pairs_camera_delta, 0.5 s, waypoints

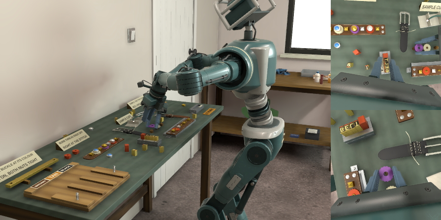R -66 78 1957, -18 97 -14, -90 -11 41, 36. L -83 36 1772, -34 80 50, 61 -21 76, 23. Base. Camera 632, 0 -96 -27

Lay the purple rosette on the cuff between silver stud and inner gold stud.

R: position x=+87 y=-33 z=+26 grip=-1 | L: position x=+0 y=+0 z=+0 rotation rx=-0.2 ry=-0.4 rz=+0.1 | base forward=+1 left=+0 turn_left=+0.0
